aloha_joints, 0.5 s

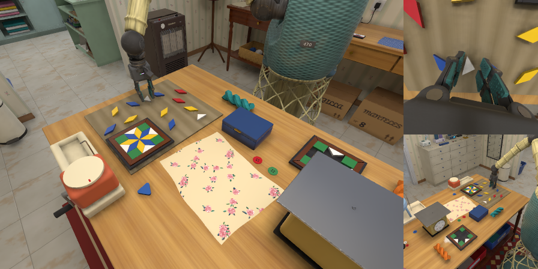R joints 154 49 -17 108 -54 -40 -48, 573 -619 52, 0 1 -100, 79 -61 -1, 36. Torso joints 604. Base. Camera 1185 -67 577, -64 -29 -71, -40 92 -1
[2.694, 0.855, -0.288, 1.891, -0.948, -0.701, -0.830, 0.32, 0.604, 0.000, 0.000, 0.000]

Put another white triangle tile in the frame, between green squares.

[2.688, 0.854, -0.287, 1.891, -0.959, -0.698, -0.822, 0.32, 0.604, 0.000, 0.000, 0.000]
